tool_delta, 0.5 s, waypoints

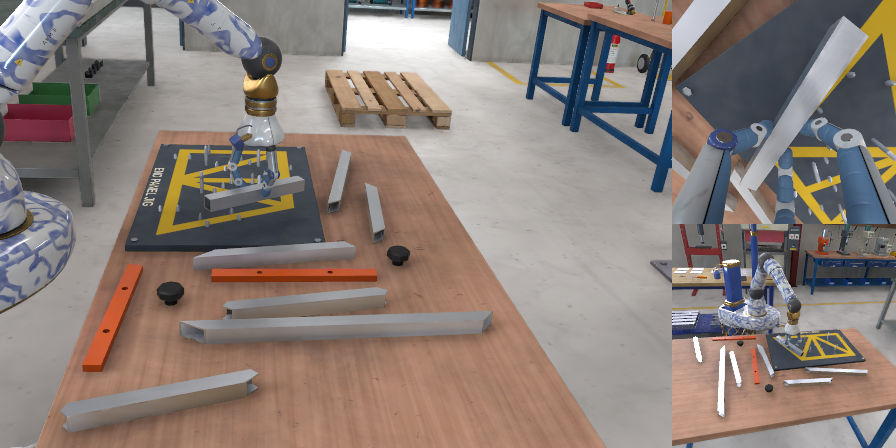R -121 518 1285, 0 100 1, -60 -1 80, 33, tips 0 -22 148, 22 14 148, -21 14 148. Base. Camera 604, 2 42 91, 100 -6 0

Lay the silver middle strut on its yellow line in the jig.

R443691490500500556485t500522489i484484491m515484491 B500500500
